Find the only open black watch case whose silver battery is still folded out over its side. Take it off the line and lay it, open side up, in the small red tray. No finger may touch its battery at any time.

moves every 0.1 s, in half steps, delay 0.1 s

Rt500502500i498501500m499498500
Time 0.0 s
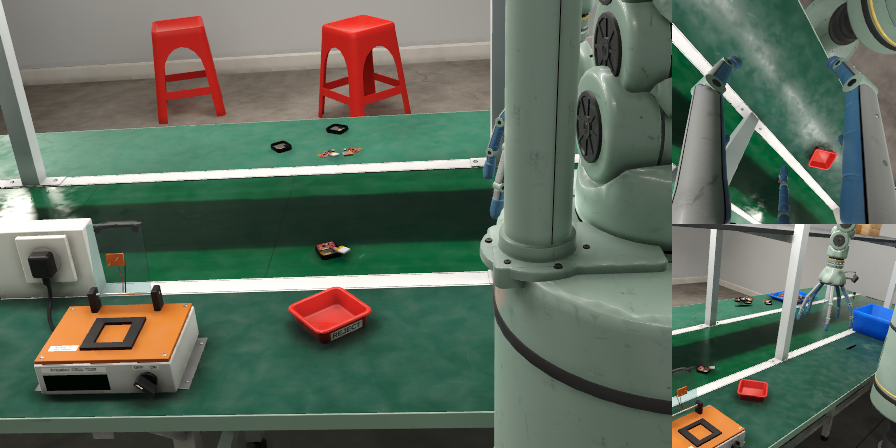C527 R562618499500600500400500507182t500400692i595469692m558580692r441581692l405469692e570491478

Rt500499499i495502501m497495501
Rt500520507i481506506m488484506
Rt500522507i481506505m488484505
Rt500522506i481506504m488483504
Rt500516503i480506503m488483503
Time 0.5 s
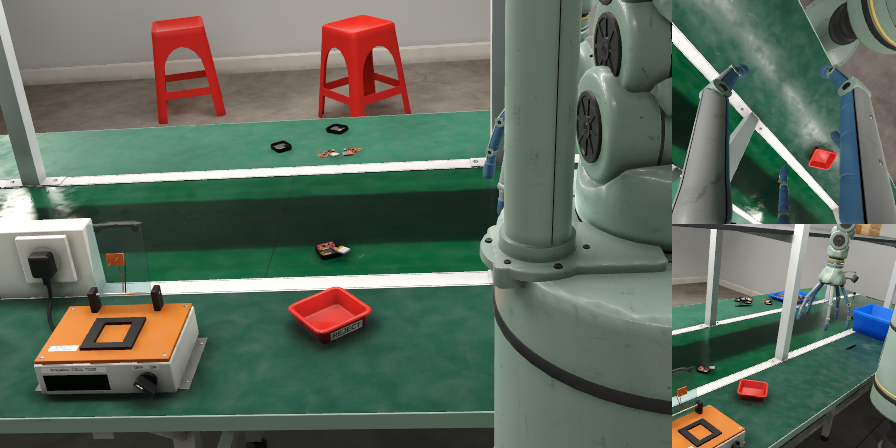C527 R562618499500600500400500507157t500423698i574476697m545563697r441581692l405469692e570491478

Rt500513502i480506502m488483502
Rt500511501i480506501m488483501
Rt500508500i480506500m491488500
Rt500506500i481506499m494491499
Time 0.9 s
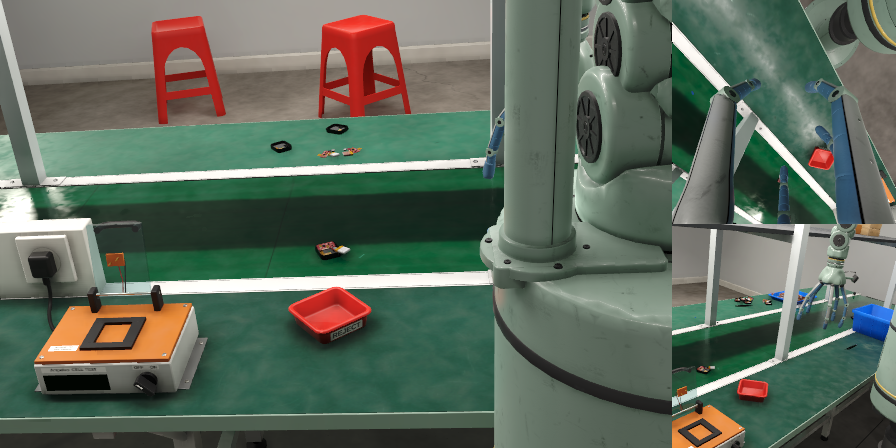C527 R562618499500600500400500507130t500438700i549484699m531542699r441581692l405469692e570491478

Rt500506499i481506498m495494498
Rt500506499i481506497m496495498
Rt500505499i481506496m496495498
Rt500507499i482506495m496495498
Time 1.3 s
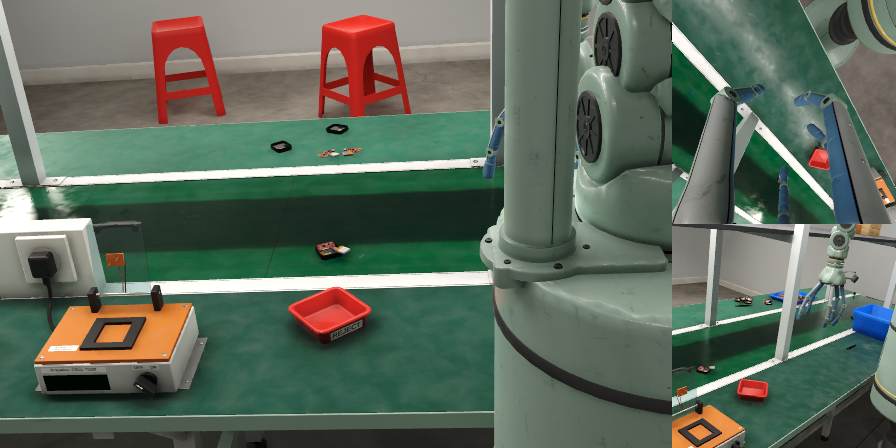C527 R562618499500600500400500507119t500445699i524492696m525535697r441581692l405469692e570491478

R494502499t500507498i482506494m496495497
R483504497502500502500t500508498i482506493m497496497
R463510498507498503500t500508497i483506492m497496497
R438514497509496502500t500509497i483505492m497497498
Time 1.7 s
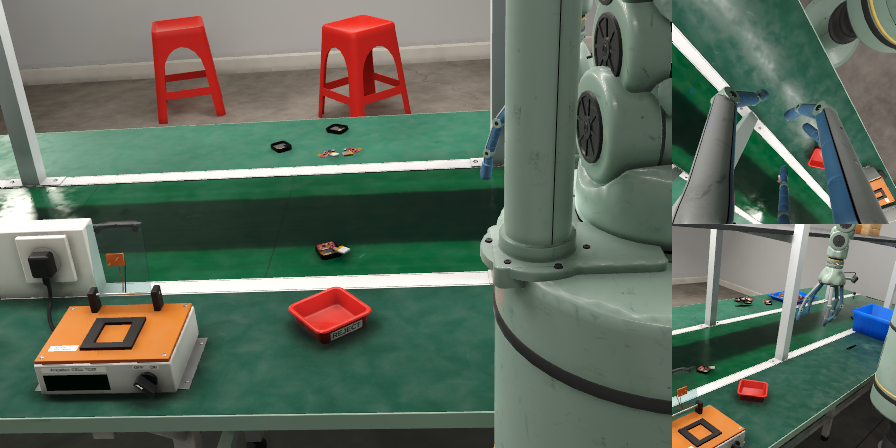C527 R560618499499600501400499507109t500454697i504499689m521529693r441581692l405469692e566492478

R418520497511496504500t500509497i484505491
R404526500513496505500t500509496i484505490
R400528503514496507500i485505490
R398530511516494507500i489504491
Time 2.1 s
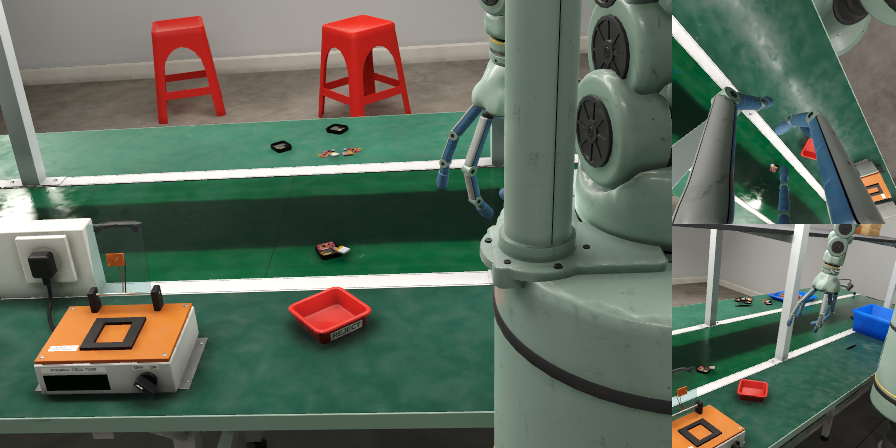C527 R539624500497599511400497503098t500467692i481506675m519526692r441581692l405469692e548496477

R400530521516494507500i493502493
R404532529516496507500i496501494
R408534540516496509500i497501494
R414536549516494507500i497501494
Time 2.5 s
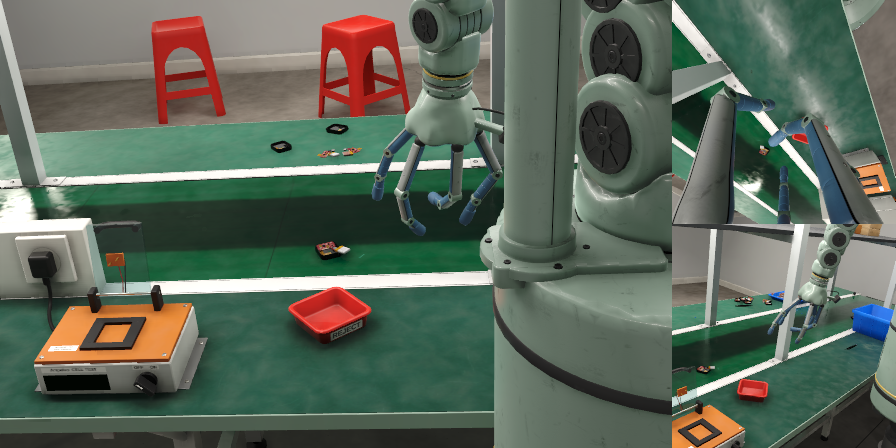C527 R520630506494598521400494499097t500468691i474508667m519526692r441581692l405469692e528503477

R421536560516496507500i497501494
R425534571514496507500i498501494
R439534576i498501494
R445532587i498501494
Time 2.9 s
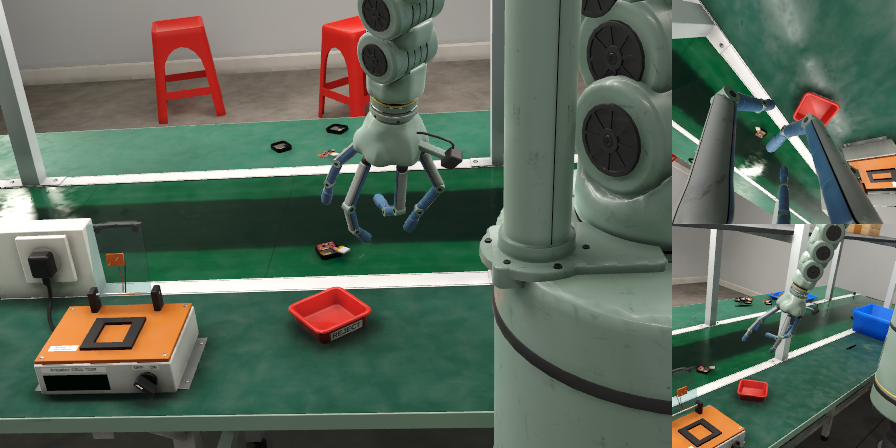C527 R503637520490595529401491495097t500468691i470510659m519526692r441581692l405469692e517514483

R452532592505500503500i498501494
R457532595i498501494
R462530598i498501494
R464530600i499500494
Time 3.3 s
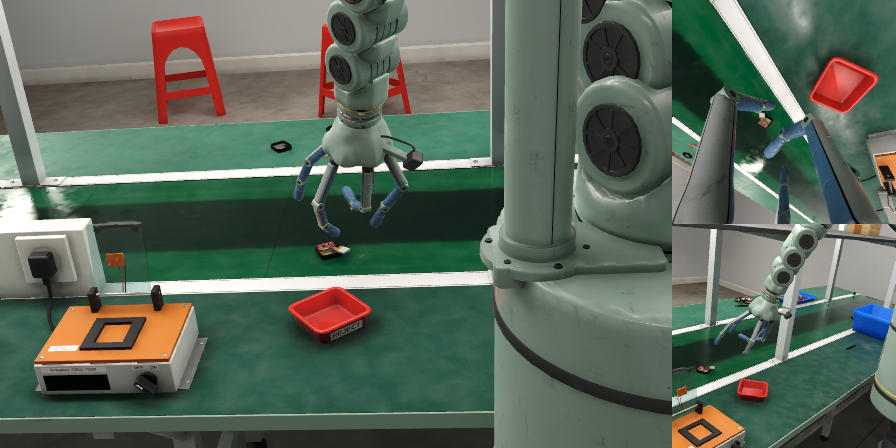C527 R492645542489595529401490495097t500468691i467511650m519526692r441581692l405469692e515526495

R467530595i499500494
R472530588i499500494
R476532581i499500494
R481536574i499500494
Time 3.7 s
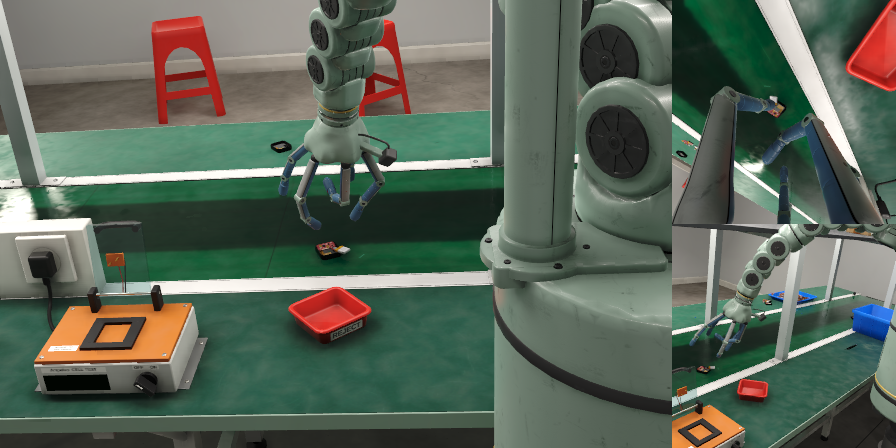C527 R485652561489595529401490495097t500468691i466511642m519526692r441581692l405469692e512542504

R483538563
R489540543
R496538528
R501528514
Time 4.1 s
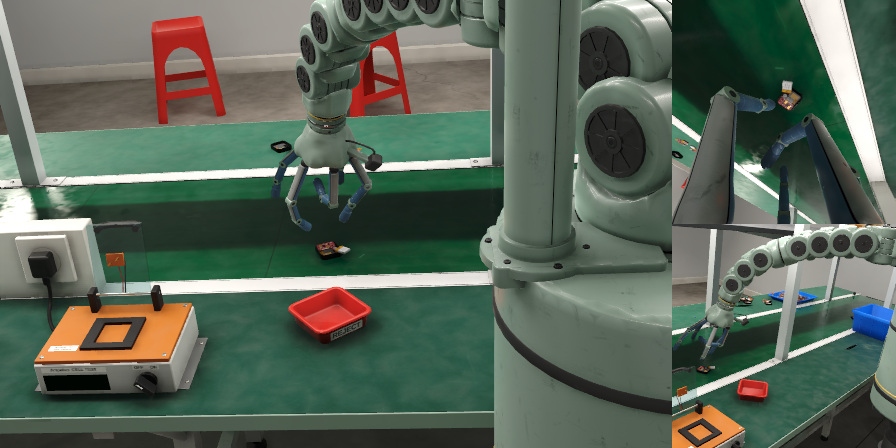C527 R482659570489595529401490495097t500468691i466511639m519526692r441581692l405469692e511559507

R504516507
R503504503
R502502502
hold
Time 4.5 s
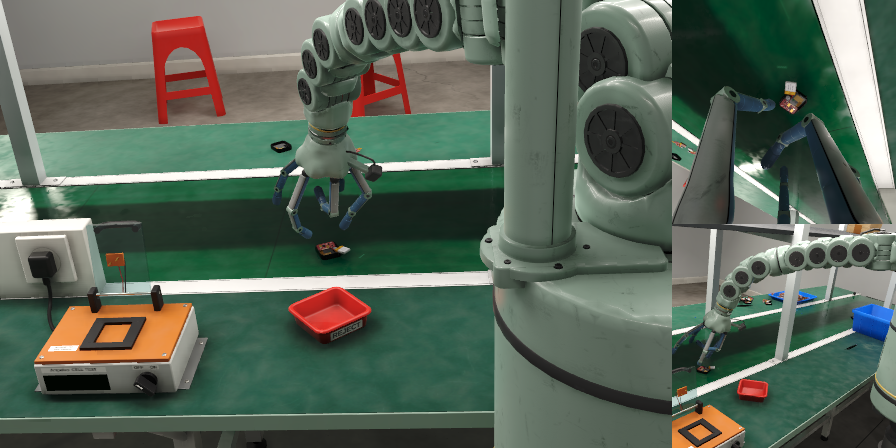C527 R482662572488595530401489495097t500468691i466511639m519526692r441581692l405469692e511561507

hold
hold
R500504500
R500508500
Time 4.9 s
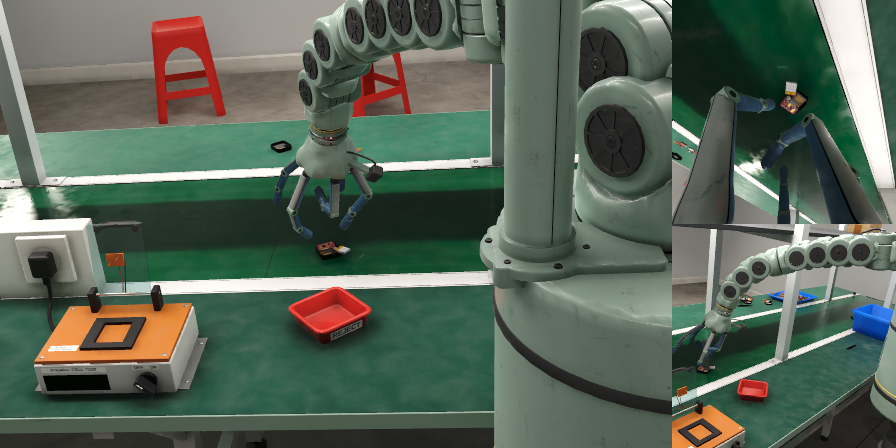C527 R482662572488595531401489495097t500468691i466511639m519526692r441581692l405469692e511561507

R500512502
R498512502
R498510502
R498510502
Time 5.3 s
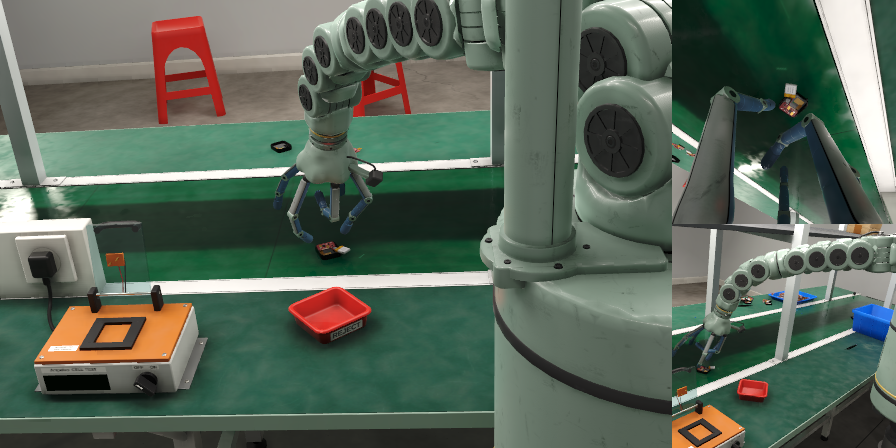C527 R482664572489595530401490495097t500468691i466511639m519526692r441581692l405469692e511564507

R498510502
R498512500
R500510500
R500510502
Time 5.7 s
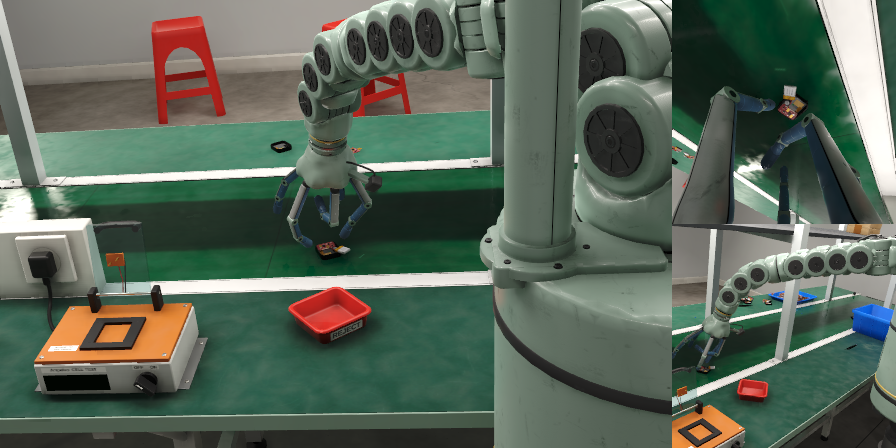C527 R482667572489595530401489495097t500468691i466511639m519526692r441581692l405469692e511568507

R498510502
R498512500
R500512500
R502512500
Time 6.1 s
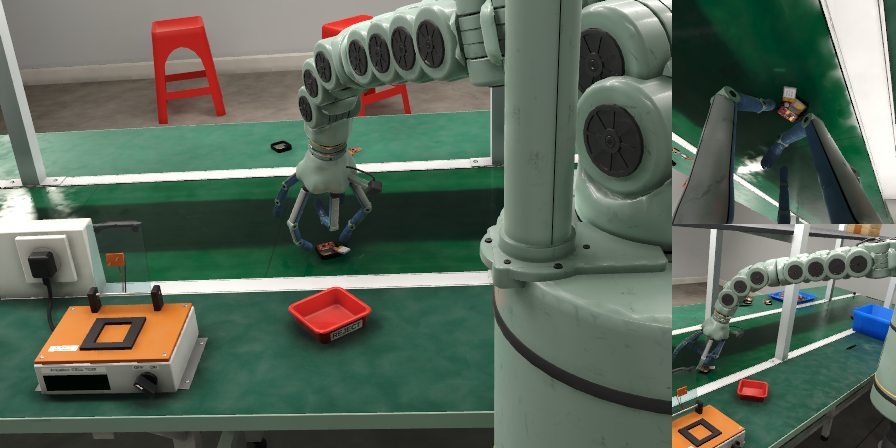C527 R481669573488595531401489495097t500468691i466511639m519526692r441581692l405469692e512571507

R502512498
R500510500
R500510500
R500510500
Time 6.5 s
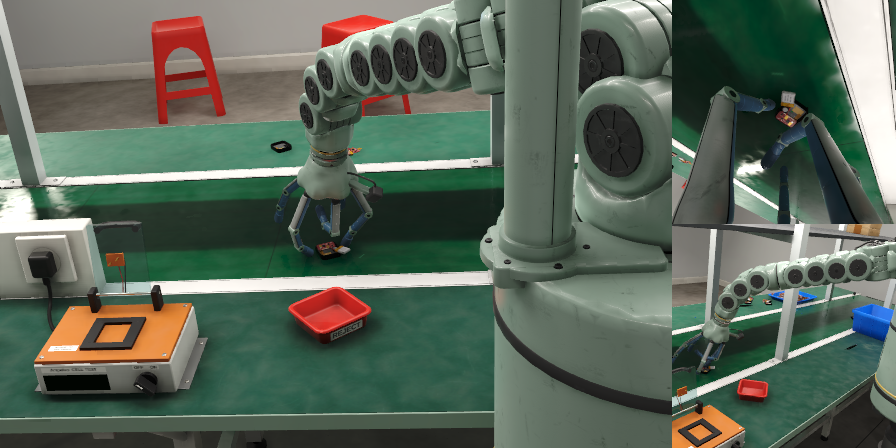C527 R481671572488594531401489495097t500468691i466511639m519526691r441581692l405469692e512574506

R500500500
Rt500500501
hold
hold
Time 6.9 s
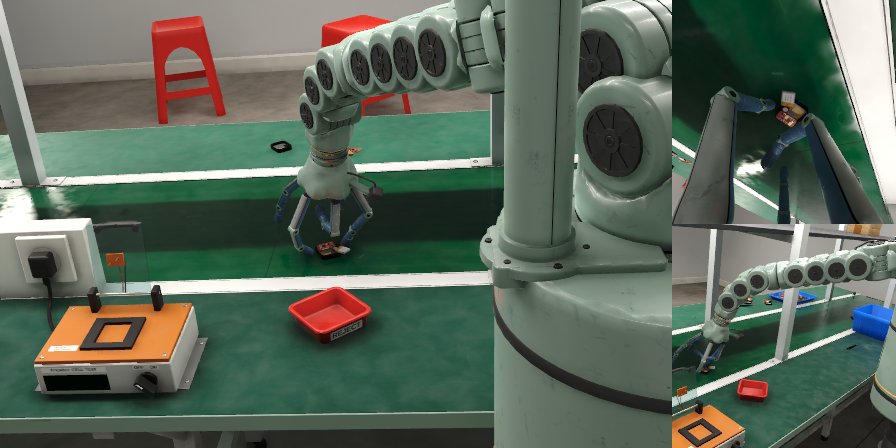C527 R482671572488595531401489495097t500469692i466511639m519526692r441581692l405469692e512573507

Rt500499500
hold
Rt500498500
R500500500
R500498500
hold
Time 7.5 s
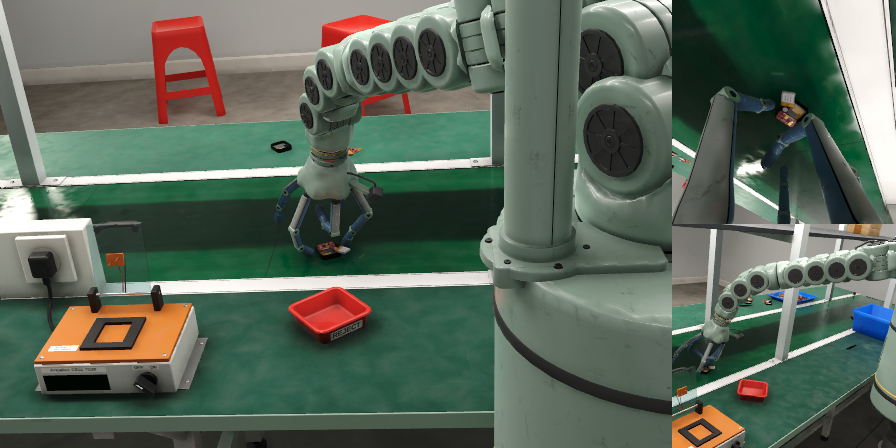C527 R481671572488595531401489495097t500467691i466511639m519526692r441581692l405469692e512573507

hold
Rt500501500
hold
Rt500510500m494492500
Rt500510500
hold
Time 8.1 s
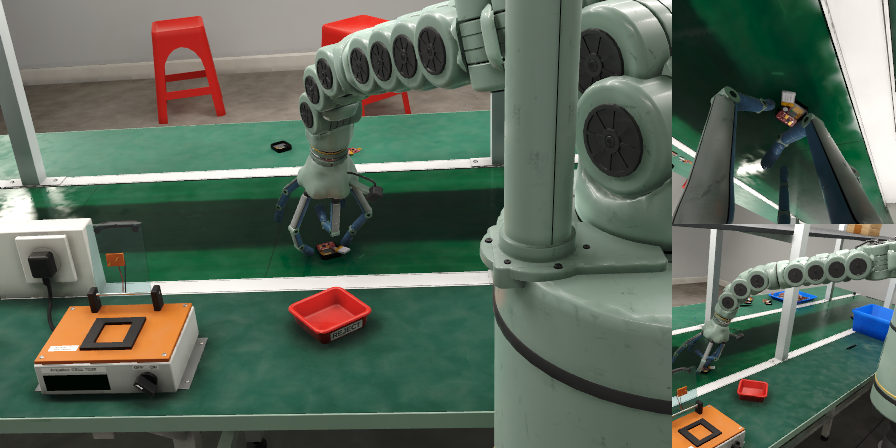C527 R481671572488595531401489495088t500474692i466511639m515521692r441581692l405469692e512573507

Rt500504500
Rt500506499m496494498
Rt500507498m494492497
Rt500509497m493490496
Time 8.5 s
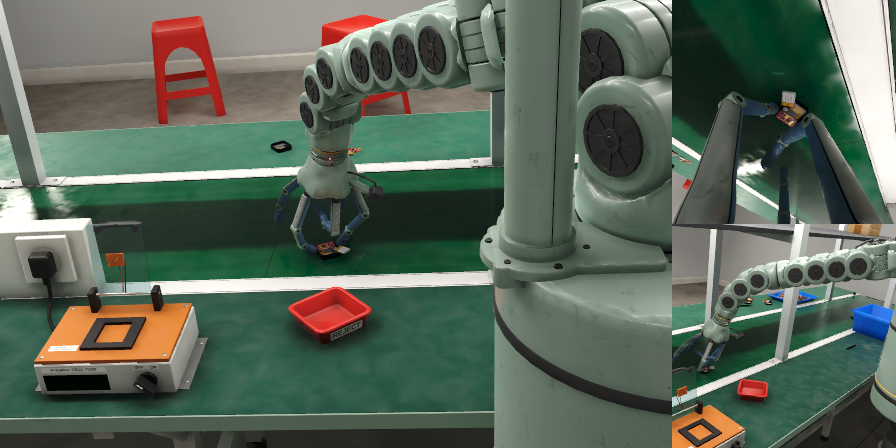C527 R481671572488595531401489495087t500476692i466511639m515521692r441581692l405469692e512573507

Rt500509496m491488495
Rt500510496m490487495
hold
hold
R500492500
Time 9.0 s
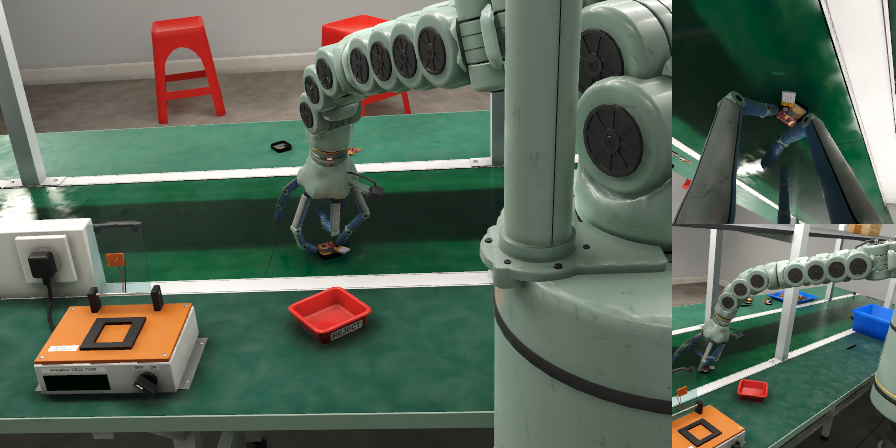C527 R481671572488595531401489495086t500477691i466511639m515520692r441581692l405469692e512573507

R500482498
R497464495500502500500
R493452485498506498500
R483448461498512498500
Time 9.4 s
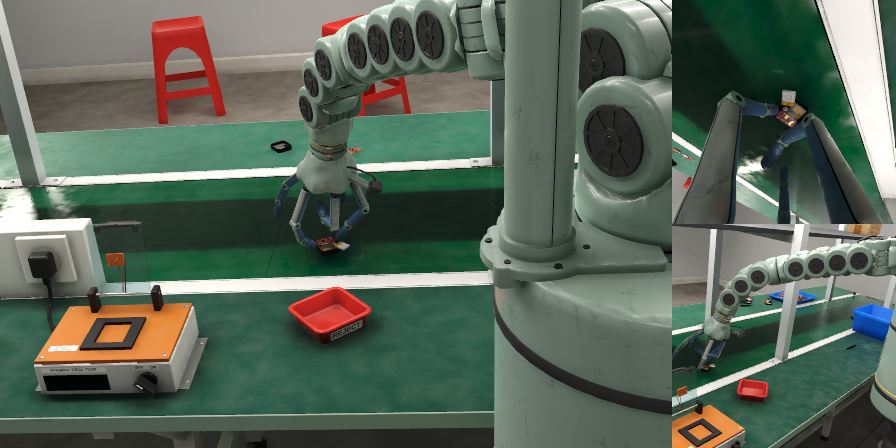C527 R481665571489594531401489496086t500477691i466511639m515520692r441581692l405469692e510562507

R476454438496518499500
R469468421496520499500
R467484411493522497500
R466492409495522497500
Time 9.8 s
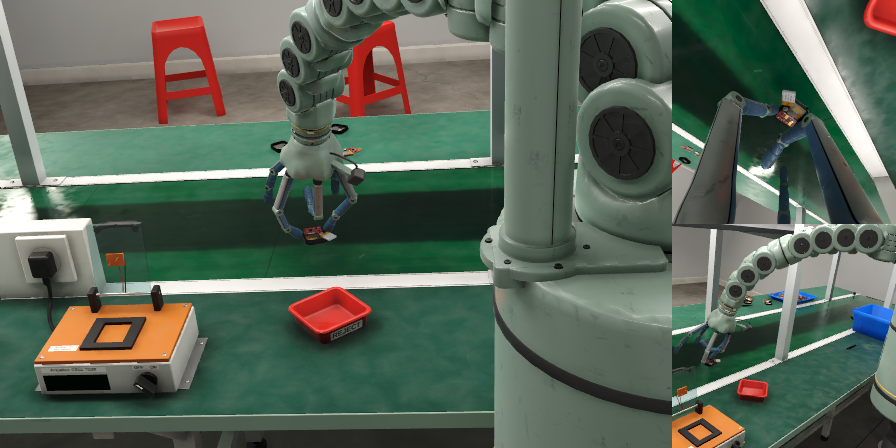C527 R475657555493595530401489511086t500477691i466511639m515520692r441581692l405469692e501547498

R470492408495522497500
R482494404493522497500
R495492407493522497500
R521494416495522497500
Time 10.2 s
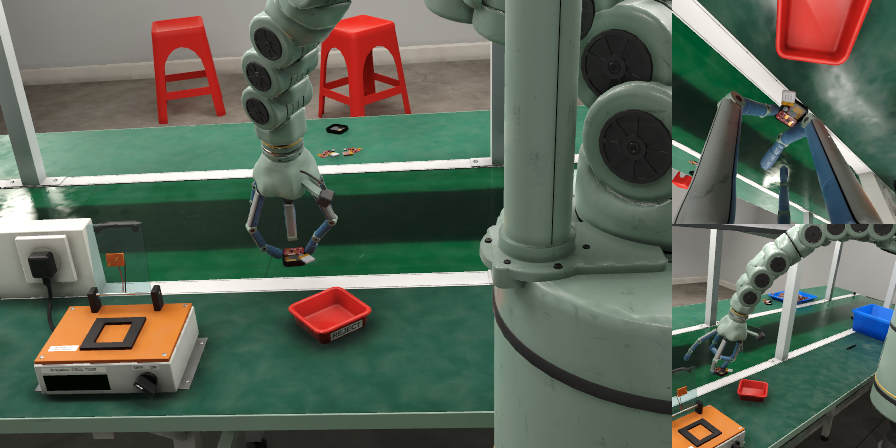C527 R471655534498596528404490527086t500477691i466511639m515520692r441581692l405469692e493539486

R545496425495522497500
R561504440494516499500
R561510458496508499500
R546520474
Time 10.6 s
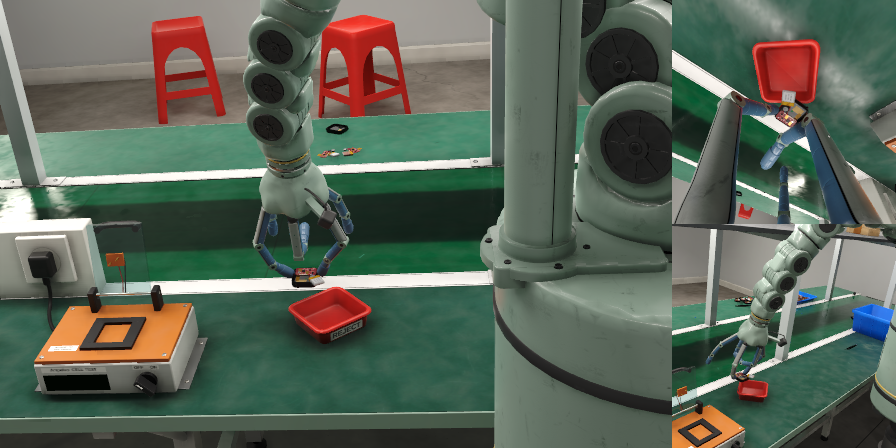C527 R480655522501596527408491538086t500477691i466511639m515520692r441581692l405469692e496533481

R526528486
R513524493
R505514497
R502506500498500500500
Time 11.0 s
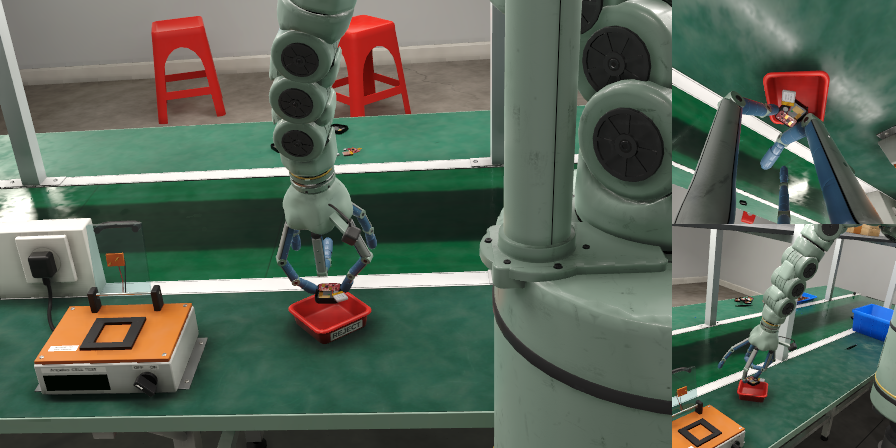C527 R485660519502596526408492538086t500477691i466511639m515520692r441581692l405469692e496536482

hold
R500500500
hold
hold
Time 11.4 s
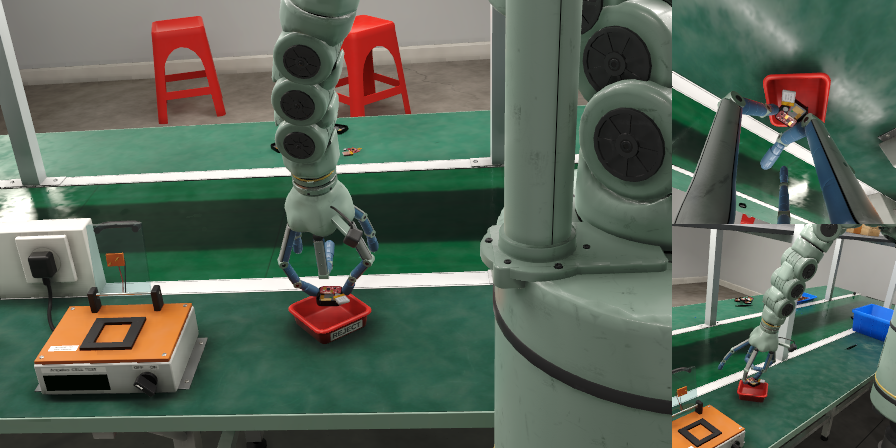C527 R485660518502597526408492538086t500477691i466511639m515520692r441581692l405469692e497536482

R500504500500502500500
R500510498500504500500
R500520498500506500500
R498526500502506500500
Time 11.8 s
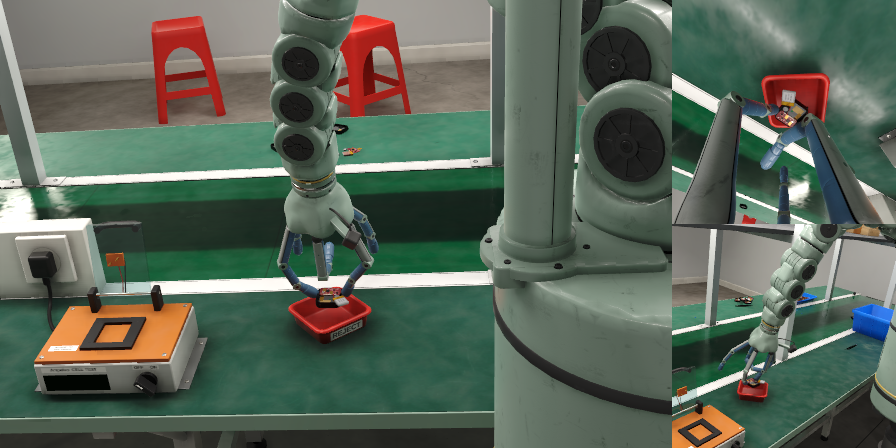C527 R485663518503597525409492541086t500477691i466511639m515520692r441581692l405469692e496538482

R498528500
R498524500
R500518502500500502500
R500514500
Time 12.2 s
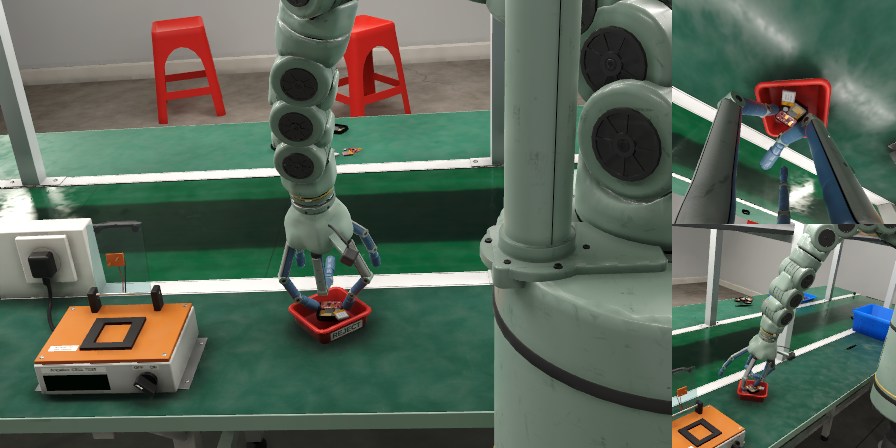C527 R485668518503597526410492542086t500477691i466511639m515520692r441581692l405469692e495543482

R500510500
hold
hold
R500500500
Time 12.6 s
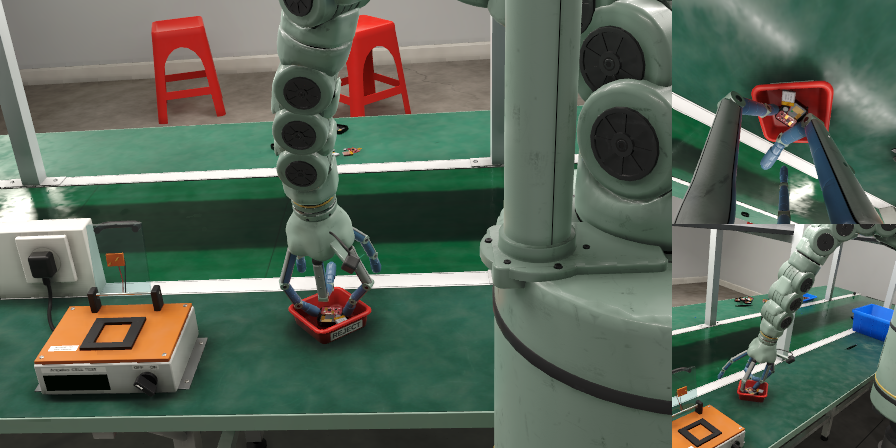C527 R485669518503596526410491542086t500477691i466511639m515520692r441581692l405469692e495544483

hold
hold
Rt500494501m504505500
Rt500490501m506509500
Rt500487501
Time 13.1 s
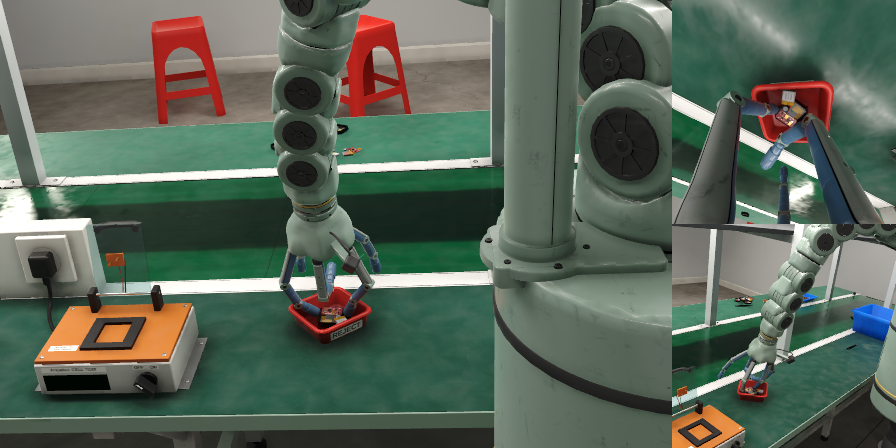C527 R485669518503596526410491542096t500469692i466511639m519526692r441581692l405469692e495544483

Rt500495500
Rt500504500m499498500
Rt500511499m497495500
Rt500508499m494492500
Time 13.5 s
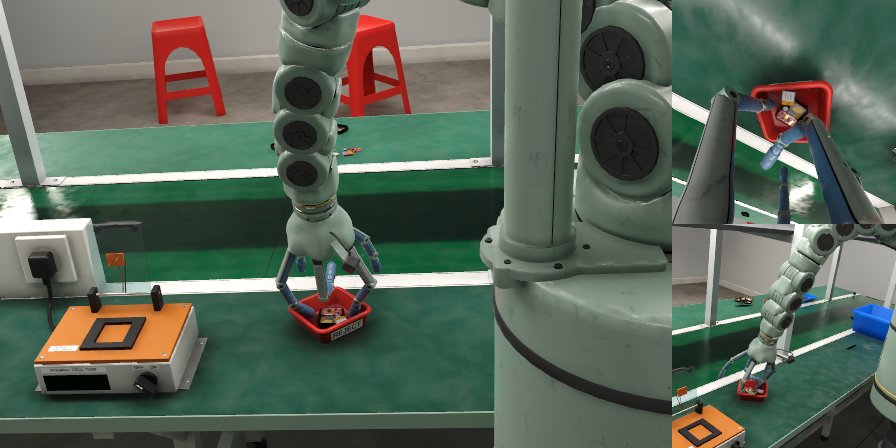C527 R485669518503596526410491542092t500474692i466511639m518524692r441581692l405469692e495544483

Rt500502500m498497500
Rt500498500m501501500
Rt500497500m503504499
Rt500498500m502502500
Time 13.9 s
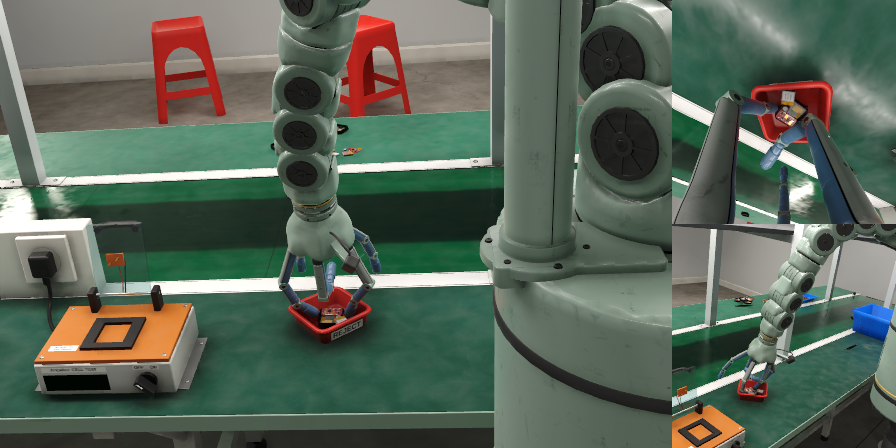C527 R485669518503596526410491542092t500473691i466511639m517524692r441581692l405469692e495544483

hold
R500498500
R500492500t500501500
R500484500
R500468498
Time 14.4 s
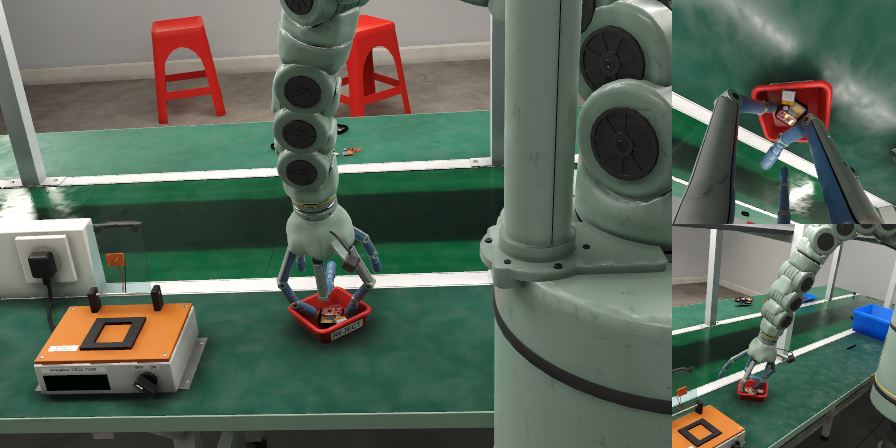C527 R485668518503596526410491542093t500472691i466511639m518525692r441581692l405469692e495543482

R501452496
R505434493
R508422490
R511422485e524426489
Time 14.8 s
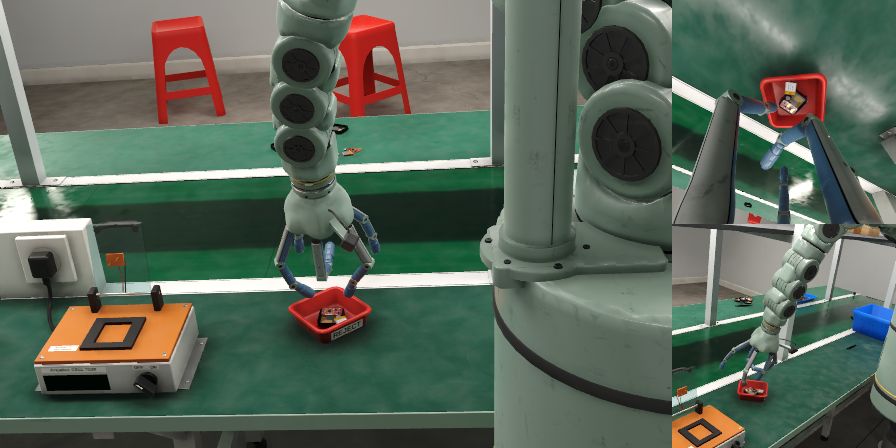C527 R486654517502596527410491542092t500473691i466511639m518525692r441581692l405469692e497530479

R509426486e526430488
R509448486e519452492
R506470491
R502488498
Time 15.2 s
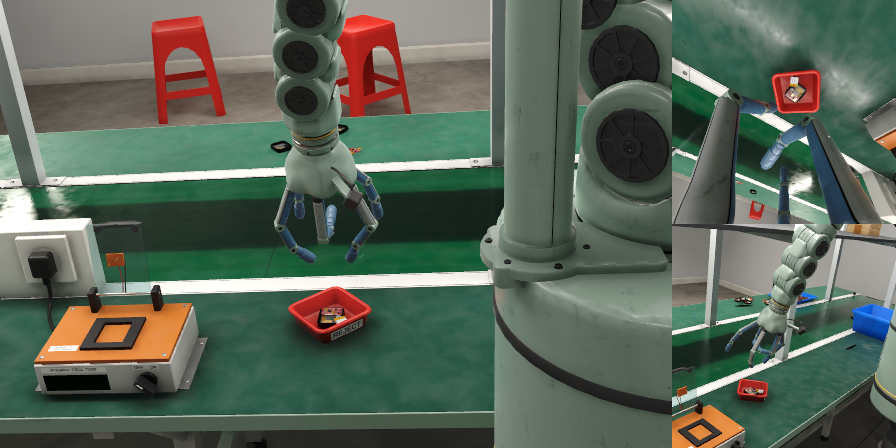C527 R488642514502596527410491542092t500473691i466511639m518525692r441581692l405469692e501519477

R500496500
hold
hold
hold
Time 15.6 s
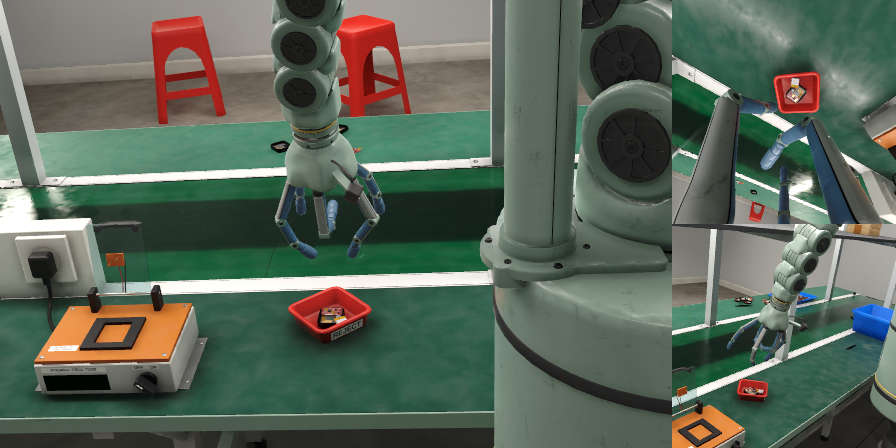C527 R488642514503596526410491542092t500473691i466511639m518525692r441581692l405469692e501518477

hold
hold
hold
hold
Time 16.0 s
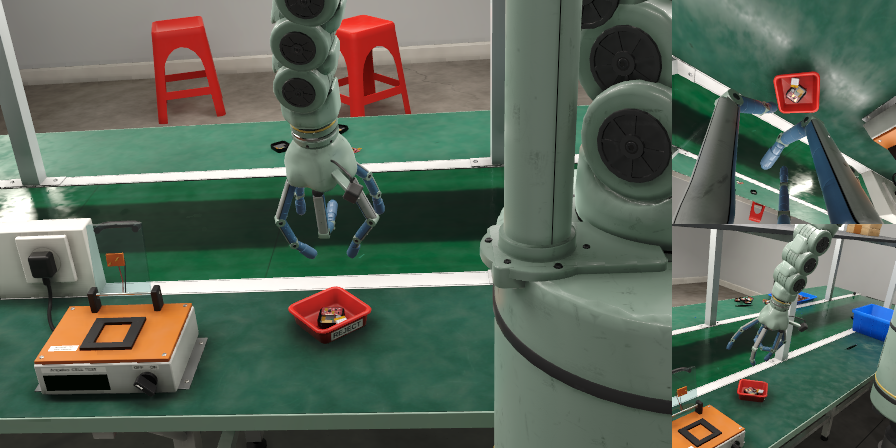C527 R488642514503596526410491542092t500473691i466511639m518525692r441581692l405469692e501518477

hold
hold
hold
hold
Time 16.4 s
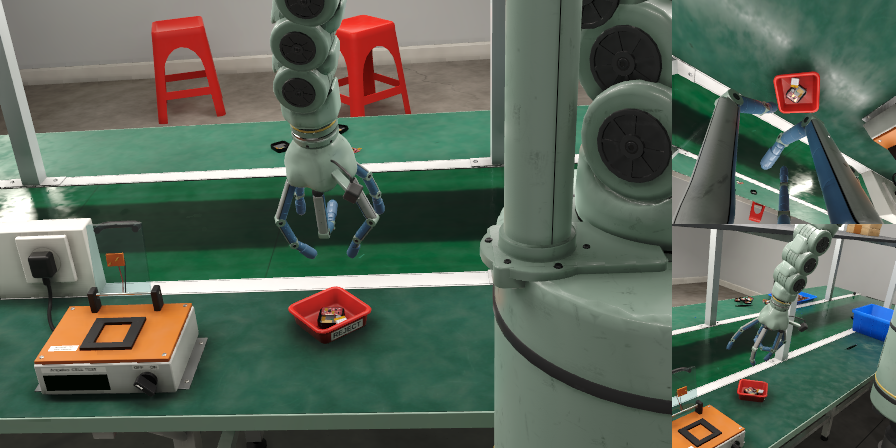C527 R488642514503596526410491542092t500473691i466511639m518525692r441581692l405469692e501518477

done
